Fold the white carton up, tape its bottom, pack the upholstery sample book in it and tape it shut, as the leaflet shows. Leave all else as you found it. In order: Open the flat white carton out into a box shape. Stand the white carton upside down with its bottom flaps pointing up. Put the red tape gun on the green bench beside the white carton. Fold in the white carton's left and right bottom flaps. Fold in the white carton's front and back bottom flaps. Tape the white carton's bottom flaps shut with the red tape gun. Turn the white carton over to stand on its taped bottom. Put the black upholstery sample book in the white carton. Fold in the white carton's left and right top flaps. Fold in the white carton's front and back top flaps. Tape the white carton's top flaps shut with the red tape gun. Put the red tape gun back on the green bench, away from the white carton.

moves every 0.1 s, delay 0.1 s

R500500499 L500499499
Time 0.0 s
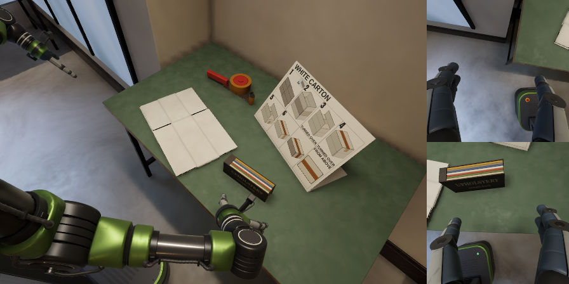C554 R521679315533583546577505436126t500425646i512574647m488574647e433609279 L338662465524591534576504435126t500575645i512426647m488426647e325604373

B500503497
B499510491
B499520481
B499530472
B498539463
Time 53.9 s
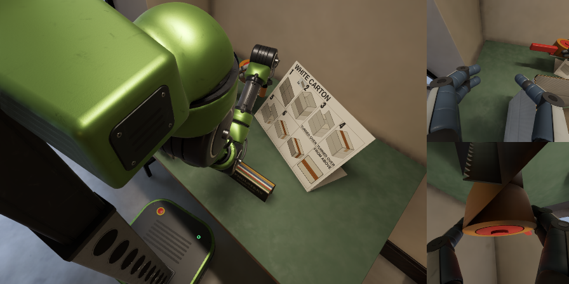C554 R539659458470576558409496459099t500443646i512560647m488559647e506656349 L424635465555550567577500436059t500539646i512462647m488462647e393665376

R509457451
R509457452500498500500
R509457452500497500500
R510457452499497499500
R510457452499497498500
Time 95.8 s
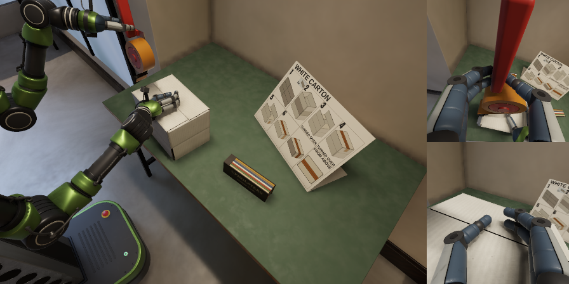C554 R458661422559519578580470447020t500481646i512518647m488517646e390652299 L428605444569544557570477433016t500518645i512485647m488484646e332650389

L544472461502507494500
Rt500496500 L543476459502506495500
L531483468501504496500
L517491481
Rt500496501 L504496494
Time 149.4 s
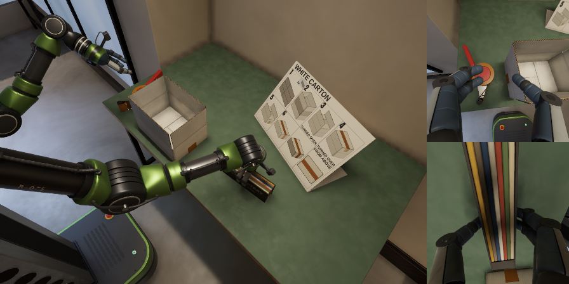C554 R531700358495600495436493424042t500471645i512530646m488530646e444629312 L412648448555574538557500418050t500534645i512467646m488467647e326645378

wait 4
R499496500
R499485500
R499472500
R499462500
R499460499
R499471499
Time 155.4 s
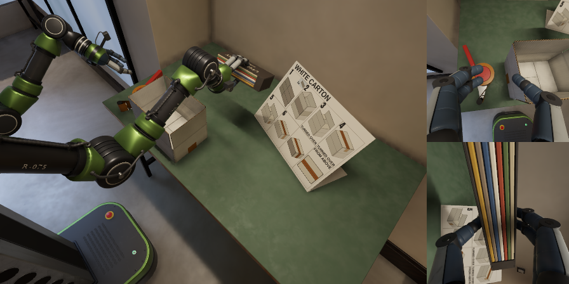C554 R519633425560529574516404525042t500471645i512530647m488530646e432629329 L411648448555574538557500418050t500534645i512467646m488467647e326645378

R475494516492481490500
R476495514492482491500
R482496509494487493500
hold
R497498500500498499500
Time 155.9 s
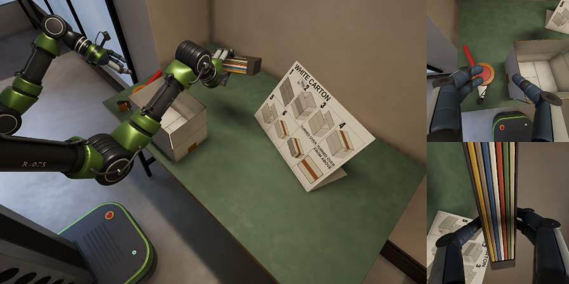C554 R511632431546531583498407536042t500471645i512530647m488530646e431629330 L411648448555574538557500418050t500534645i512467646m488467647e326645378

Rt500523493i500480494
hold
R498499500500499499500
R490498503497493497500
R481498508494487493500
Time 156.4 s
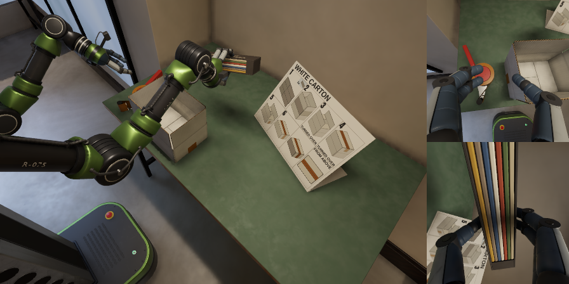C554 R510632432544531584496407537042t500470645i512529646m488529646e431629330 L412648448555574538557500418050t500534645i512467646m488467647e326645378

R475497510492483491500
R473497511492481490500
R472498510491480490500
R473498509491480490500
R473499507491480490500
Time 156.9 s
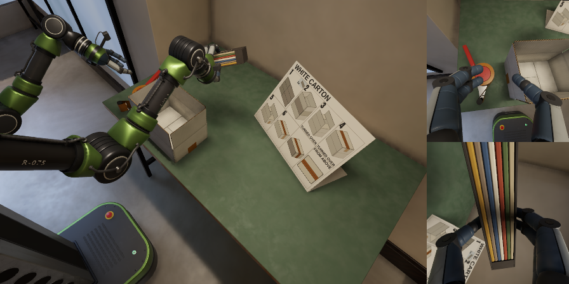C554 R498632437524538589472415544042t500470645i512529646m488529646e429629332 L411648448555574538557500418050t500534645i512467646m488467647e326645378

R473500506492481490500
R472501505492481490500
R473502503492481490500
R473501502491480490500
R474502501491480490500
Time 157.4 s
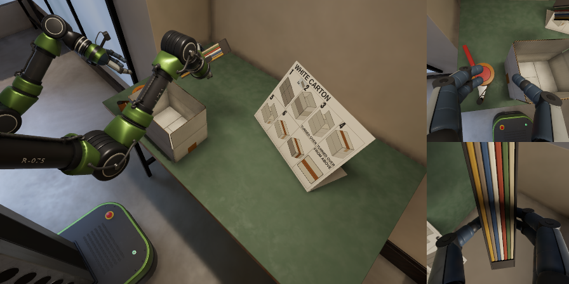C554 R486633439504547588447427542042t500470645i512529646m488529646e427629333 L411648448555574538557500418050t500534645i512467646m488467647e326645378

R475502500491480490500
R475503499492481490500
R475503498492481490500
R476503497491481490500
R477503496491481490500
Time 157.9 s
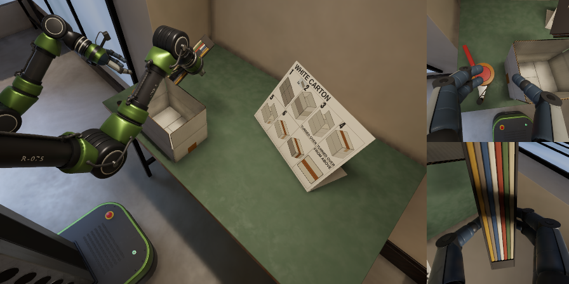C554 R476635439489558581427440533042t500470645i512529646m488529646e426629335 L411648448555574538557500418050t500534645i512467646m488467647e326645378

R478502495491480490500
R479503494491480490500
R480503493491481490500
R480504492491481490500
R481504491491481490500
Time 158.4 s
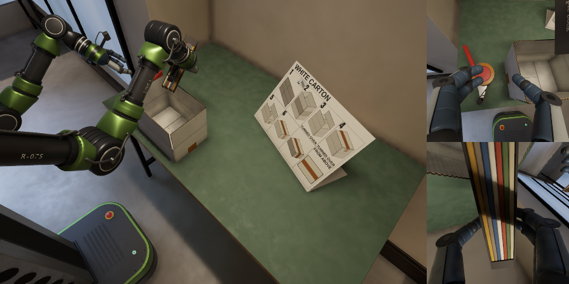C554 R466637437476572565410458514042t500470645i512529646m488530646e423628336 L411648448555574538557500418050t500534645i512467646m488467647e326645378

R483504490491481490500
R484503490491481490500
R484503490491481491500
R485502489491480491500
R487502488491480490500
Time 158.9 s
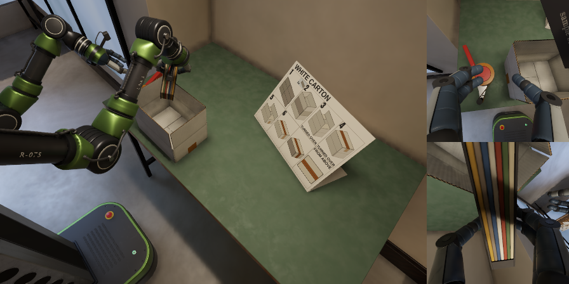C554 R458640432472584546404472492042t500470645i512529646m488530646e421628338 L411648448555574538557500418050t500534645i512467646m488467647e326645378

R488502488491481490500
R489502488491481490500
R490502488491481490500
R491501488491481490500
R491501488491481490500
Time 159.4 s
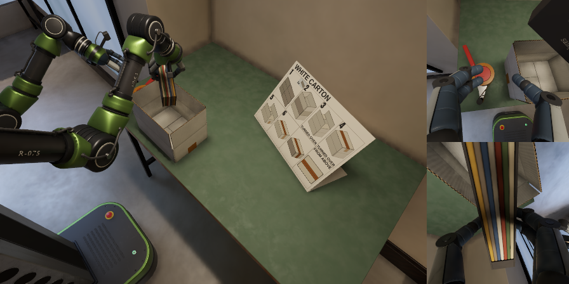C554 R454642427475593525407484467042t500470645i512529646m488530646e419629339 L411648448555574538557500418050t500534645i512467646m488467647e326645378

R493501488491481490500
R494501488491481490500
R495500488491481490500
R496501488491481490500
R496503488491482490500
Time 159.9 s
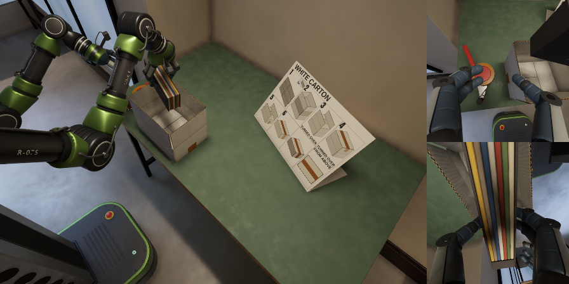C554 R452643422486599506418491443042t500470645i512529646m488530646e416629339 L411648448555574538557500418050t500534645i512467646m488467647e326645378

R497508490492483491500
R497521492494487493500
R499535494496492496500
R499549496
R500556498
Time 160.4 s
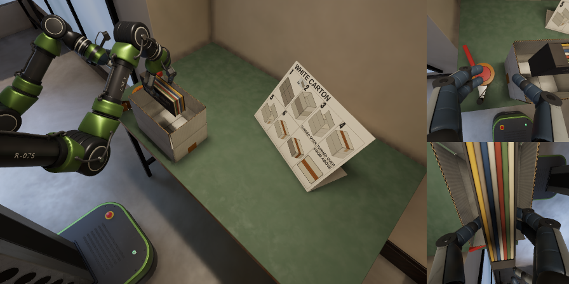C554 R451654419495600495429493430042t500470645i512529646m488530646e413632335 L411648448555574538557500418050t500534645i512467646m488467647e326645378

R499560498
R499561498
R499560499
R499560499
R500554499
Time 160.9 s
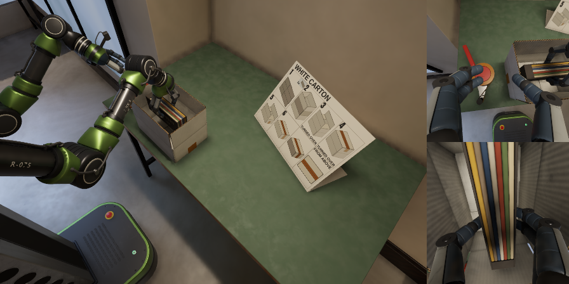C554 R451681419495600495429492430042t500470645i512529646m488530646e411636329 L411648448555574538557500418050t500534645i512467646m488467647e326645378

R500547498
R500535498
R500525499
R500513499
hold
